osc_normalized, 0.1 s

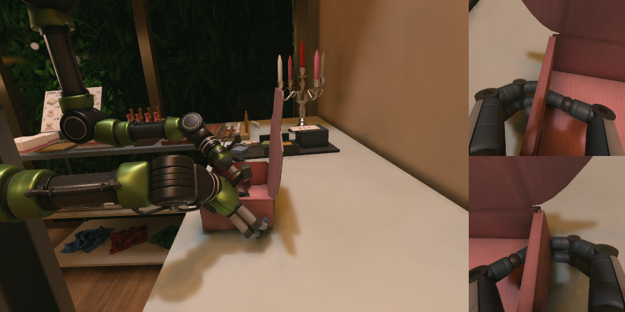R 608 -71 19, 71 11 -70, 8 -99 -8, 22, tips 0 -25 129, 12 13 131, -12 14 130. L 590 158 24, 71 9 -70, 6 -100 -6, 3, tips 0 6 124, 12 -14 130, -12 -15 131. Base. Camera 579 -550 331, -4 95 -31, 100 2 -8

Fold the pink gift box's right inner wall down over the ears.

[0.007, 0.003, -0.006, 0.022, 0.009, 0.016, 0.71, 0.000, 0.010, -0.003, 0.000, 0.000, 0.000, 0.000, 0.000, 0.000, -0.003, 0.004, -0.006, 0.021, 0.014, 0.014, 1.00, 0.000, 0.000, 0.000, 0.000, 0.000, 0.000, 0.000, 0.000, 0.000, 0.000, 0.000, 0.000]
